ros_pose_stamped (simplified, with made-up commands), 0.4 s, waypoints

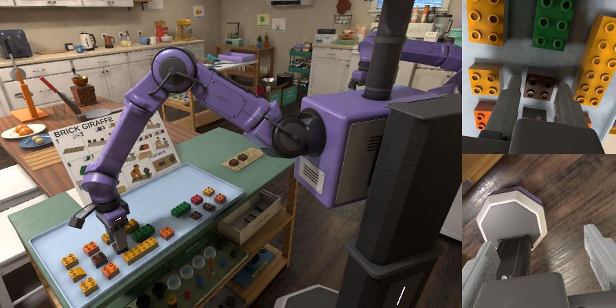R 355 -260 291, 0 0 -100, 0 -100 0, 94. L 197 681 39, 0 0 -100, -89 -45 0, 38. Base. Camera -465 564 618, 84 -29 -46, -34 -94 -2
right_pose: {position: {x: 0.3547, y: -0.2597, z: 0.2907}, orientation: {x: -1.000, y: 0.000, z: 0.000, w: 0.000}}
right_gripper: {position: 0.0940}
left_pose: {position: {x: 0.1975, y: 0.6809, z: 0.0391}, orientation: {x: 0.852, y: -0.524, z: 0.000, w: 0.001}}
left_gripper: {position: 0.0380}
base: {forward: 0.0000, left: 0.0000, turn_left: 0.000}

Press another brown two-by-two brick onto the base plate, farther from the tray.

right_pose: {position: {x: 0.3548, y: -0.2598, z: 0.2906}, orientation: {x: -1.000, y: 0.000, z: 0.000, w: 0.000}}
left_pose: {position: {x: 0.1972, y: 0.6810, z: 0.0237}, orientation: {x: 0.851, y: -0.525, z: 0.000, w: 0.000}}
base: {forward: 0.0001, left: 0.0000, turn_left: 0.000}
